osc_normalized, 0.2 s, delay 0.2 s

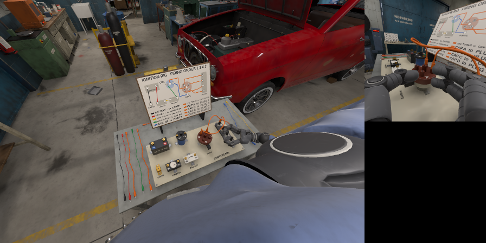R 408 -495 990, 59 80 -11, 81 -59 4, 26, tips 0 -25 159, 15 23 160, -15 24 160. Base. Camera 120 -44 1725, 56 -26 -79, -43 -90 -1

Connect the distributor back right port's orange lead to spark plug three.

[-0.109, -0.282, -0.010, -0.175, 0.091, 0.099, 0.65, 0.000, 0.000, 0.000, 0.000, 0.000, 0.000, 0.000, 0.000, 0.000, 0.000, 0.000, 0.000]
